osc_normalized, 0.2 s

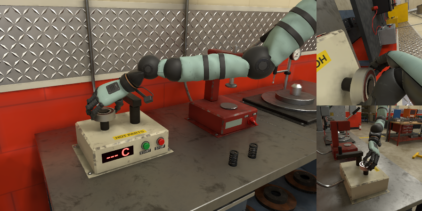R 577 -446 1045, 2 -63 -77, 100 4 0, 71, tips 15 6 125, 25 92 125, 5 93 125, -14 86 122, -36 83 111. Camera 826 332 1367, -48 -80 -35, -86 51 1

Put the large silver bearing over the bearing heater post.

[-0.001, 0.002, -0.137, 0.000, 0.000, 0.000, -0.17, 0.000, 0.000, 0.000, 0.000, 0.000, 0.000, 0.000, 0.000, 0.000, 0.000, 0.000, 0.000, 0.000, 0.000, 0.000]
